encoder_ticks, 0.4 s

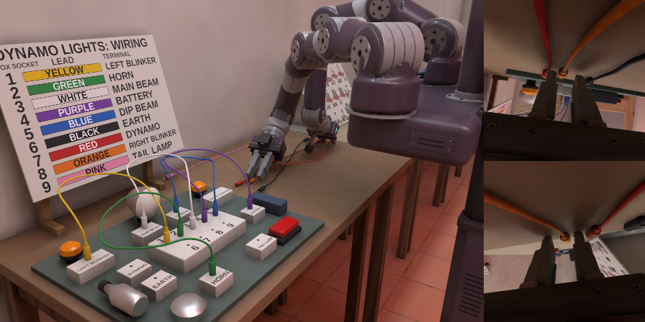R joints 0 62 30 88 82 -55 1, 419 -370 19, 11 -81 -58, 99 13 1, 27. L joints -37 86 4 57 144 -81 -22, 427 76 24, -13 82 -56, -99 -15 0, 23. Torso joints 803. Base. Camera -210 999 468, 56 -76 -34, -80 -60 0
2047,2753,2393,3046,2983,1424,2054,27,1629,3029,2095,2699,3690,1129,1793,23,803,0,0,2048

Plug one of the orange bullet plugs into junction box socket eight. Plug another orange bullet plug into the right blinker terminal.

2047,2752,2393,3046,2982,1425,2053,27,1628,3034,2097,2697,3690,1133,1796,23,803,0,0,2048
